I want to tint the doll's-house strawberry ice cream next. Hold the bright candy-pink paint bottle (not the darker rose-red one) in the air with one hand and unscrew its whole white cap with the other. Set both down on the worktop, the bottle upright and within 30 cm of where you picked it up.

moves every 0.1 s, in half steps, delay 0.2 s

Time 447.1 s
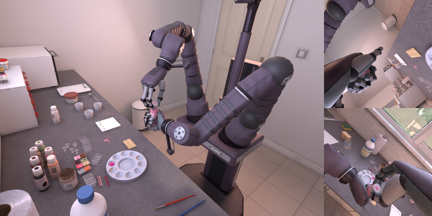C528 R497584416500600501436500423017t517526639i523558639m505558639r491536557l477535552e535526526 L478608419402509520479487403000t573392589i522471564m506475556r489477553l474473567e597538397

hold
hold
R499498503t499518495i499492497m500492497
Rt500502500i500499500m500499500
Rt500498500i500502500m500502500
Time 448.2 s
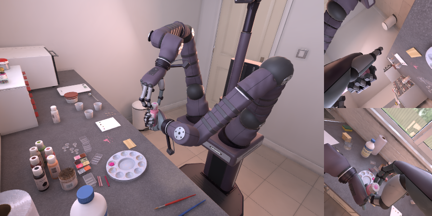C528 R497584417501600500424501435038t516515639i523569640m506568640r491535561l477533555e535525523 L478608418402508520479487403000t573392589i522471564m506475556r489477553l474473567e597538397

R500496500500646504500r500498505
R502496499500648504500r500499503e520520359
R503496501502650503500l500500501
R505496501502638503500r500500501
R505498501502616503500
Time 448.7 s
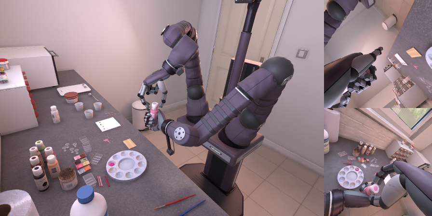C528 R496584416501600499403501523037t515516640i524567641m506568640r491532569l478532562e538527500 L478608418402508520479487403000t573392589i522471564m506475556r489477553l474473567e597538397

R505498501503596501500
R504500502502582499500e498534424
R502500503502568499500e508528436
R501502502500544500500
R503502501
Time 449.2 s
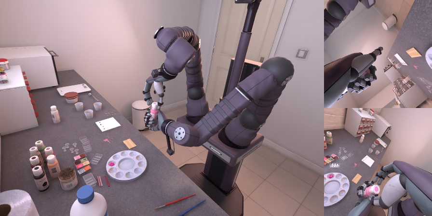C528 R496584416500600500445500583037t515516640i524567641m506568640r491532570l478532563e538534482 L478608418402508520479487403000t573392589i522471564m506475556r489477553l474473567e597538397

R502502503
hold
hold
R501500502
hold
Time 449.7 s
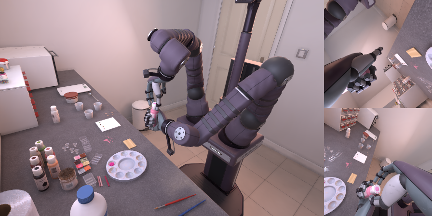C528 R497585416500600500457500590037t515516640i524567641m506568640r491532570l478532563e539535479 L478608418402508520479487403000t573392589i522471564m506475556r489477553l474473567e597538397

hold
Rt500505500i500494500m500496501
hold
Rt500505500i500494500m500495500
Rt500505500i500494500m500494500
Ri500494500m500495500
Rt500499500i500494500m500495500
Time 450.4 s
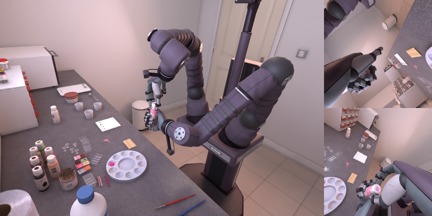C528 R497585416500600500457500590025t515521640i524560641m506561641r491532570l478532563e539535479 L478608418402508520479487403000t573392589i522471564m506475556r489477553l474473567e597538397

Ri500494500m500494500
Rt500502499i499498499m500499499
Rt501519496i498493497m500495497r500500499l500500499
Rt503536488i497486492m499487492r500500496l500500497
Rt505549479i495477488m499479488
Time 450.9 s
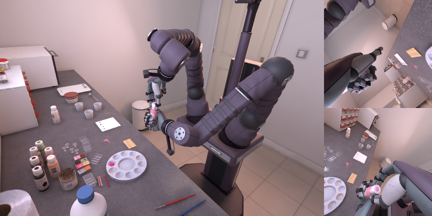C528 R497585416500600500457500590019t515522640i524554641m506557640r491532570l478532562e539535479 L478608418402508520479487403000t573392589i522471564m506475556r489477553l474473567e597538397

Rm499478488r500500496l500501497
Ri495476488r500501496l500501497
Ri498475487l500501497
Rr500501497l500501497
Ri493478488r500501497l500501497
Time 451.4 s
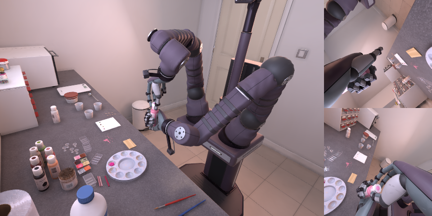C528 R497585416500600500457500590011t516527639i526552640m499554639r491533563l478533557e539535479 L478608419402508520479486403000t573392589i522471564m506475556r489477553l474473567e597538398

Rt502542480i496473486m506480488r500501497l500501497
Rt499541481i499468484r500501497l500501497
Rt496541481r500501498
Rt495541480i495471485r500502498l499501499
R500496504
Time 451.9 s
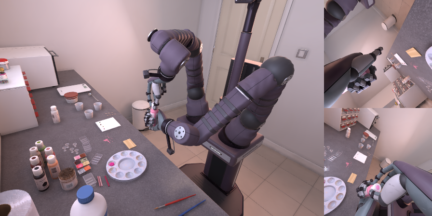C528 R497585416500600500457500590011t521528639i523556641m499552639r491535559l478535552e539535479 L478608419402508520479486403000t573392589i522471564m506475556r489477553l474473567e597538398

R500490504t494542480m506481488
R500486504e511500495
R500482504e518500491
R502480503500482500500t496542480i494474486m506479486e526492505
R502482503500440500500e526472543
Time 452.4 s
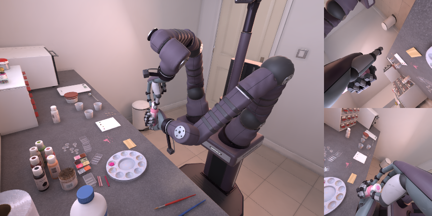C528 R496584416500600500457500590012t517527639i524555641m499554640r491536557l477535552e540535478 L478607419402509520479486403000t573392589i522471564m506475556r489477553l474473567e598538398

R500484504500398500500e522454585
R501486506498370501500e510446620
R501490506498356501500t504541481i492477488m501474485e497450640
R500490504498350501500e485460648
R499490503499348503500t496542481i492472485
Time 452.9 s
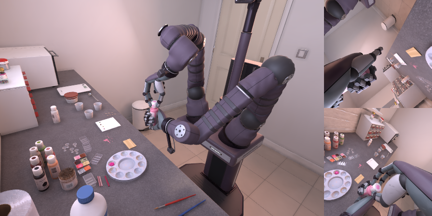C528 R497583416501600501413501549014t517527639i526555641m503556641r491536557l477535552e543528493 L478607418402510519480486403000t573392589i522472563m506475555r489477553l474473567e598538398

R501490502498346504500t491541481i493468483
R501490502495364503500t486540481i494467482m502481487
R503488501495406503500 Ll499499496
Rt479538481i493467482m500489491
Rt477542480i492464482m498491494
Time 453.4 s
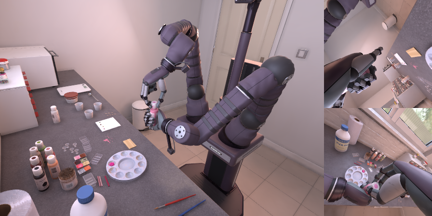C528 R496583417500600502409501460003t538533637i524557641m507545638r491536557l477535552e538525518 L478607418402509520479488403000t573392589i522471564m506475555r489477552l474473567e598538398

Rt485540481i494468486m499487490
R504488500497496499500
Ri493466483m501487490
Ri494467484
R506492499t487535484i495471486m501489491
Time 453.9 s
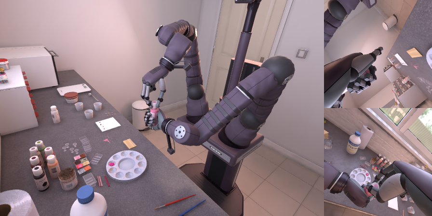C528 R496583417498600501413499451000t537537636i523557643m504542637r491536557l477535552e538525521 L478607418403510520479488403000t573392589i522471564m506475555r489477552l474473566e597538398

R506500499t484523492i495478490m500497496r500498504l501499503
R506504499499512498500t481503501i499492496m501508502r500496509l501497507
R505504501499544498500t479491503i501498497m501513503r500499509l501498506
R504502500499576498500t477490503m501514503r500499507l500499506
R504500500499596498500t474491502m501514503r500499505l500499504
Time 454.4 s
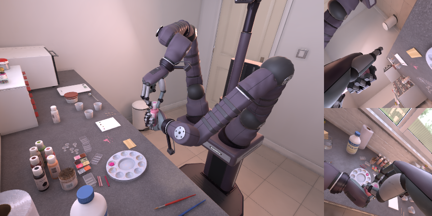C528 R496584417499600500410499457004t536534637i524559642m505546638r491533566l478533558e538525519 L478607418402509520479488403000t573392589i522471564m506475555r489477552l474473566e597538397

R502498499500606500500t474495501i499494498m502513504l500499503e526506397
R499498503500610500500t484501499i499494498m502506502
R501498502501612502500t500507499i499497499m501500500
R502498503501612502500t510515497i499496498m500493497r500500497l500500498
R502498503501598502500t514521495i498494497m499490495r500500496l500500497
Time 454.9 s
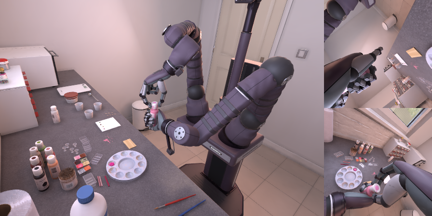C528 R496584416500600499403501526020t507524640i524556640m507561642r491532570l478532562e542526501 L478608419402508520479487403000t573392589i522471564m506475555r489477552l474473567e597538397

R502498503501566502500t514521495i498491497m499492497
R499498503501536502500t512519495i498490496r500500496l500501497
Rt513517496m500496499l500501497
Rt513515496i497491497m500497499r500501496l500501497
Rt512513497i497492497m500498499r500501497l500501497
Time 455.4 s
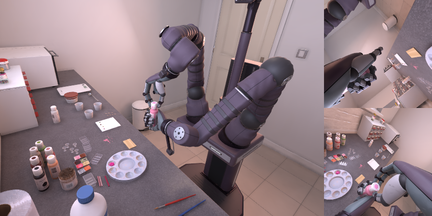C528 R497584416499600500423500564014t509528639i525558641m506555639r491532564l478533558e543530489 L478608418403509521478487403000t573392589i522471564m506475556r489477553l474473567e597538397

Rt511511498i497493498m500499500r500501497l500501497
R497498502500496500500t514518495i497488495m500495498r500501498
R497494502500484500500t516533487i496480491m500488494r500502499l500501499
R498490504500472500500t517547477i495473486m499481489r500502499
R498486504500464500500r500501498l499501499
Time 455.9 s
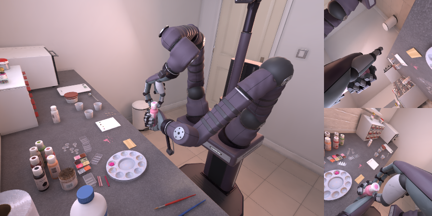C528 R497584416500600500422499563014t509528639i524558641m506555639r491534560l478534554e543529489 L478608418403509521478487403000t573392589i522471564m506475556r489477553l474473567e597538397

R496484505497466495500t517546477i495472486r500501498
R491486505490476483500m500484490l500501499
R486486508482486471500t516546476m501485491e475496536
R482488509477494462500i493469484m501491495e470498535
R482488509480498468500t513543478m500497500l500500499
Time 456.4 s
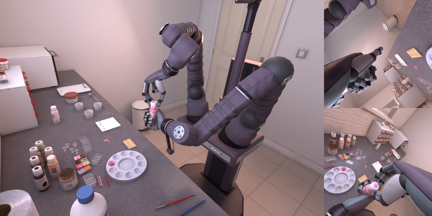C528 R497583417507600497412508547005t514530639i526561642m505540631r491536558l477536553e541528496 L478607418403511521478488403000t573392589i522471564m506475555r489477553l474473567e597538398

R492486502492498491500
R502484499505498516500
R510484494515498533500
R514484492519500542500
R514486492520500544500
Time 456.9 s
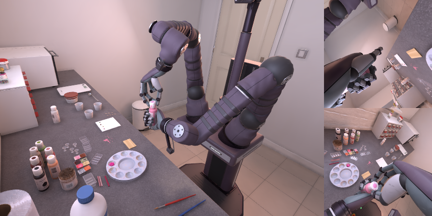C528 R496582417511599495412512546005t515530640i527560641m505538632r491536558l477536552e540527497 L477607418403512521478488403000t573392589i522471564m506475555r489477553l474474567e597538398

R514488492521500546500t513543478i491467483m500500499r500500499
R512490493522498548500
R509490495517498536500i492465481m500499499
R500488500505498511500
R490486504490500487500
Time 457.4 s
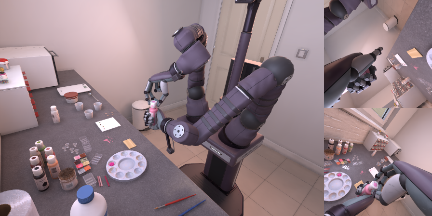C528 R498582416483598510413480545005t516531639i524563643m505539631r491536557l477536552e548528490 L478607418403511521478488403000t573392589i522471564m506475555r489477553l474474567e597538398

R484486508481500469500
R482486509479500466500
hold
hold
R495488503495500496500
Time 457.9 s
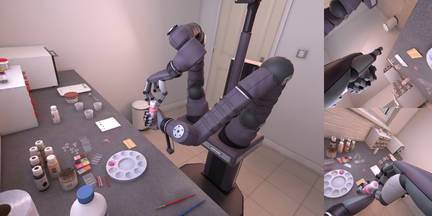C528 R497582416498600502411497546004t516531639i523563642m505538631r491536557l477536552e543528494 L477607418403512521477488403000t573392589i522471564m506475556r489477553l474474567e597538398

Rm500501501
hold
hold
R497496502t508527489i497477490
R497502502t502505499i500496499m500501500
R497504502t500498500i500502500m500502500
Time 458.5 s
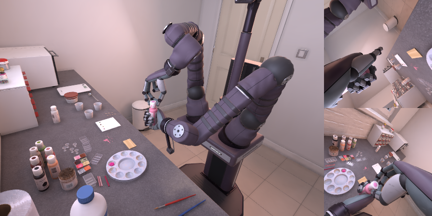C528 R497582416500600500411499546004t516531639i523563642m505538631r491536557l477536552e543528495 L478607418403512521477488403000t573392589i522471564m506475556r489477553l474474567e597538398

Rt501497500i499504500m500504501
Rt501492499i499507499m500512503r500499502l500499502
Rt501484499i500511498m500525507r500498506l500498505
Rt500485500i501505499m501531509r500496508l501497507
Rt499494500i501498499m502531508r500497508l500497507
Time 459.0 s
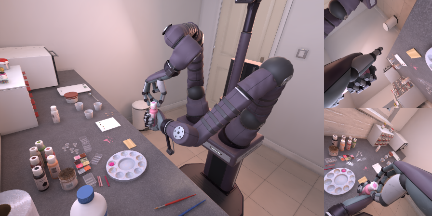C528 R497583416499600500412499547019t516523639i522569642m505544631r491535558l477535553e543528495 L478608418403510521478488403000t573392589i522471564m506475555r489477553l474474567e597539397

Rt499501501m501510504r500499506l500499505
R501498502500502500500m500498501r500500504
R501500502500514500500t500502500m500493499l500500502
R501502502500528500500i500499500m500496499r500500501e506510468
R500504500500540500500m500498500
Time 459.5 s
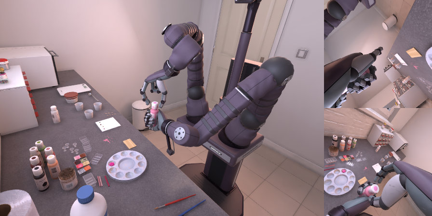C528 R497583416499600500412499547041t515514640i523569641m506571641r491532569l478532562e543528494 L478608418402508520479487403000t573392589i522471564m506475555r489477553l474473567e597538397

R502506499500546500500
R500504500500548500500
R501504502499546498500
R501504502499534498500
hold
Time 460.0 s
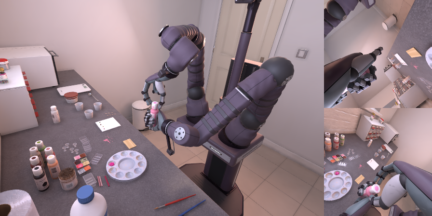C528 R496584416499600500428499570038t515515639i523568641m506569641r491532570l478532563e543531486 L478608418402508520479487403000t573392589i522471564m506475555r489477553l474473567e597538397

R502500503
hold
hold
R501498502t500505500i500494500m500494500
R503498501t500511500i500488500m500488500
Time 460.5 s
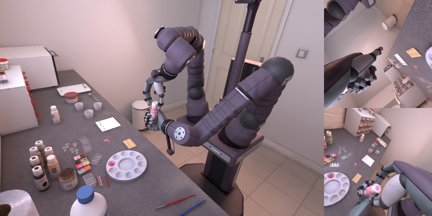C528 R497584416500600500437500577038t515515639i523568641m506569641r491532570l478532563e542532484 L478608418402508520479487403000t573392589i522471564m506475555r489477553l474473567e597538397

Rt500511500i500488500m500488500
Rt500510500i500495500m500494500
Rt500500499m500499499
Rt501517495i499492496m500491495r500500499l500500498
Rt503533487i497483492m499482490r500500496l500500497
Rt505545480i496478489m499477487
